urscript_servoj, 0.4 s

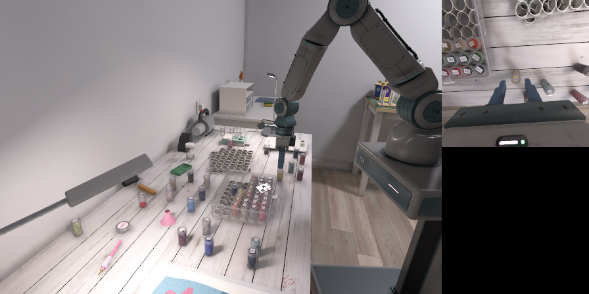R joints 4 38 -20 125 34 22 -38, 439 -140 832, 0 0 -100, -23 -97 0, 40. Torso joints 542. Base. Camera 630 804 1276, 4 -93 -37, -100 -5 0
servoj([0.0652, 0.6682, -0.3419, 2.1767, 0.5905, 0.3897, -0.6644])
rq_move(162)
set_torso([0.542])
set_base([0.000, 0.000, 0.0000])

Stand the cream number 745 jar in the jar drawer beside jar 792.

servoj([0.0996, 0.7058, -0.3029, 2.1713, 0.6117, 0.3504, -0.6873])
set_base([0.000, 0.000, -0.0001])
